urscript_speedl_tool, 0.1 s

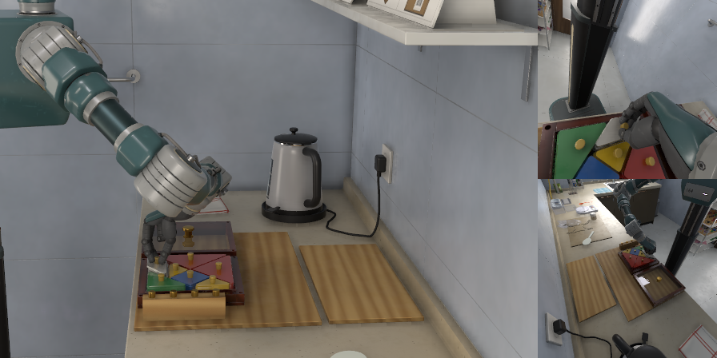R -229 673 1743, -9 99 -9, -84 -3 54, 5, tips 15 36 124, 24 56 125, 6 56 125, -10 43 56, -22 42 51. Base. Camera 744, 0 27 96, 100 -2 0

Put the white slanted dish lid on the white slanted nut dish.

speedl(in_tool([0.002, 0.003, 0.020, 0.23, -0.48, 0.01]), a=5)
rq_move(255)
set_thumb([0.000, 0.000, 0.000])
set_index([0.000, 0.000, 0.000])
set_middle([0.000, 0.000, 0.000])
set_ring([0.000, 0.000, 0.000])
set_little([0.000, 0.000, 0.000])
set_base([0.000, 0.000, 0.00])
